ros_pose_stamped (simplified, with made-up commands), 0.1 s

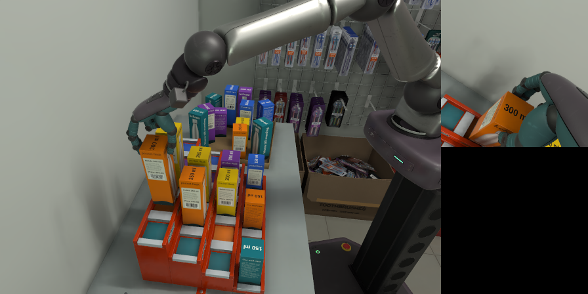R 771 58 341, 0 -1 -100, 95 -31 0, 47, tips 15 15 124, 23 77 126, 6 77 126, -10 43 56, -22 42 51. Base. Camera 731 596 721, -16 -80 -59, -98 18 1
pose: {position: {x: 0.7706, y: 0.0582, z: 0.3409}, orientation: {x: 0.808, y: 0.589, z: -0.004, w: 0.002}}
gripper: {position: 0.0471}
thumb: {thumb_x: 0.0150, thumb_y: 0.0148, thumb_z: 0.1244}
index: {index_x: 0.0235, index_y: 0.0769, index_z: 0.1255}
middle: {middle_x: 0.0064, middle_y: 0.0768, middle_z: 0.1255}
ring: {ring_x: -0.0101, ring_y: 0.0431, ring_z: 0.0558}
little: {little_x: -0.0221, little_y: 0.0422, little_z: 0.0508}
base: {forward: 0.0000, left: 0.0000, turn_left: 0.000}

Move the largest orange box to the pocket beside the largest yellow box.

pose: {position: {x: 0.7712, y: 0.0608, z: 0.3391}, orientation: {x: 0.808, y: 0.588, z: -0.004, w: 0.002}}
gripper: {position: 0.0323}
thumb: {thumb_x: 0.0161, thumb_y: 0.0347, thumb_z: 0.1213}
index: {index_x: 0.0226, index_y: 0.0667, index_z: 0.1235}
middle: {middle_x: 0.0062, middle_y: 0.0666, middle_z: 0.1231}
ring: {ring_x: -0.0102, ring_y: 0.0433, ring_z: 0.0556}
little: {little_x: -0.0217, little_y: 0.0422, little_z: 0.0507}
base: {forward: 0.0001, left: 0.0000, turn_left: 0.000}
